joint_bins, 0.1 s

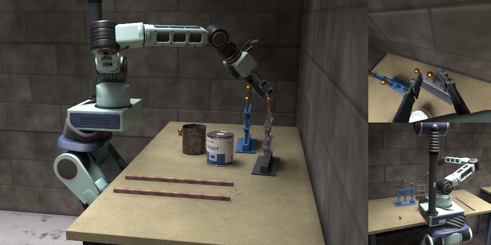R joints 80 69 94 104 122 -44 -14, 616 -95 269, 58 40 -70, 57 -82 0, 48. Torso joints 291. Base. Camera 611 -1696 533, -17 96 -23, 98 17 0

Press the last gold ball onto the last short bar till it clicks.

131 127 133 127 132 123 126 89 128 128 128 128
